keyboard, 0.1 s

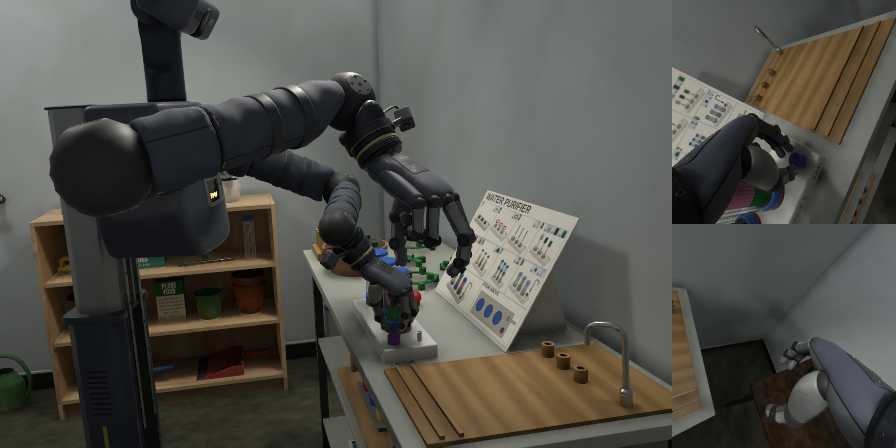R 104 191 696, 0 100 0, 76 0 -65, 62, tips 15 8 124, 24 85 125, 7 85 125, -10 40 66, -21 39 60. L 92 429 1095, 5 99 13, -94 0 35, 17, tips 15 -30 124, 24 -62 126, 7 -61 125, -10 -41 66, -21 -39 60. Base. Camera 502, -1 20 98, 100 5 0

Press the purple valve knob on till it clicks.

L> x8 thumb 0 -2 0 index 0 2 0 middle 0 1 0
